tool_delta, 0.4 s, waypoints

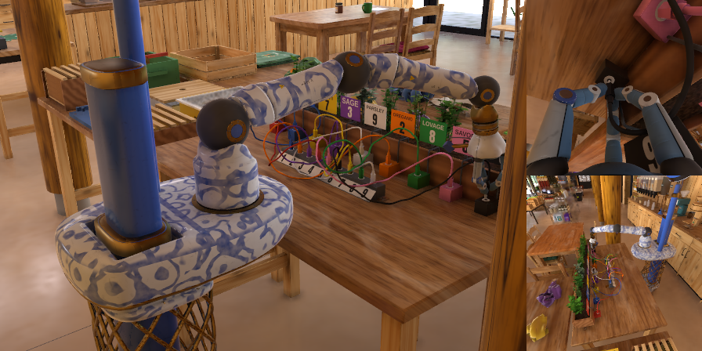R 548 612 1370, 16 99 2, 75 -14 64, 5, tips 0 -20 145, 4 3 144, -6 1 144. Base. Camera 1505, -2 38 93, 100 4 0

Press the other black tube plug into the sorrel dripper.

R499500508500499500512t500522489i475485478m526488479 B500500500
